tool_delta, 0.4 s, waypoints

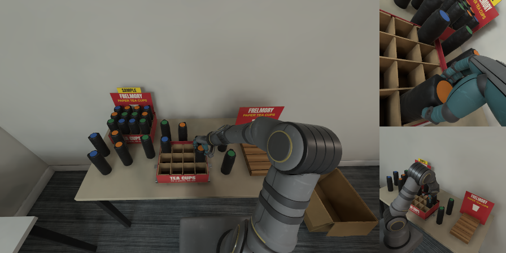R 54 625 451, 0 100 0, -72 0 70, 48, tips 13 9 104, 17 69 106, 3 69 106. Base. Camera 1541, 0 71 70, 100 0 0

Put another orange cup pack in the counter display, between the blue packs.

R492527438500500504504t500498500i500502500m500503500 B500500500
